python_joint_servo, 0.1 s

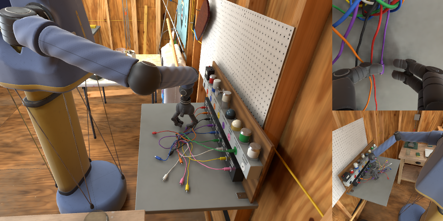R joints 79 11 -106 88 -68 -10 -7, 715 109 20, 1 6 -100, -99 12 0, 21, tips 0 -23 158, 15 21 160, -15 21 160. Torso joints 852. Base. Camera 874 -969 837, -21 81 -54, 97 26 1
arm.servo_j([1.372, 0.192, -1.846, 1.528, -1.184, -0.179, -0.127])
arm.gripper.move(0.021)
arm.move_thumb(0.000, -0.023, 0.158)
arm.move_index(0.015, 0.021, 0.160)
arm.move_middle(-0.015, 0.021, 0.160)
torso.move(0.852)
base.move(0.000, 0.000, 0.000)

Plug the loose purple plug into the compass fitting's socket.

arm.servo_j([1.370, 0.183, -1.864, 1.489, -1.158, -0.170, -0.156])
arm.gripper.move(0.022)
arm.move_thumb(0.000, -0.023, 0.159)
